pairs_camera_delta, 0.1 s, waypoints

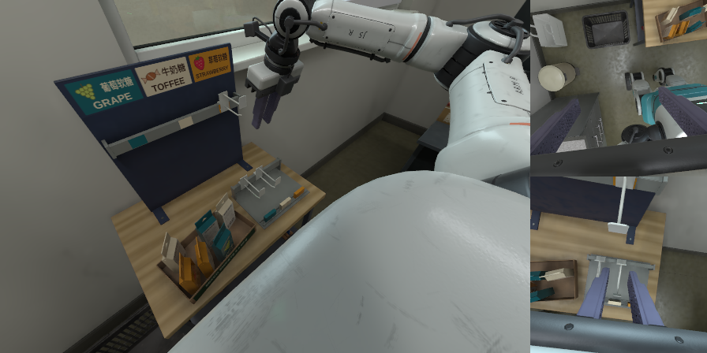R -9 -157 559, -22 47 85, 73 -50 46, 31. L -324 91 -94, 0 68 73, 72 -50 47, 128. Base. Head -44 47. Camera 619, 0 -69 -73

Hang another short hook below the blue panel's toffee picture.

R: position x=+15 y=+44 z=+40 rotation rx=-0.4 ry=+0.6 rz=-0.1 | L: position x=+0 y=-1 z=+0 rotation rx=+0.0 ry=+0.0 rz=+0.0 | base forward=+0 left=+0 turn_left=+0.0 | head pan=+0.0 tilt=-0.4
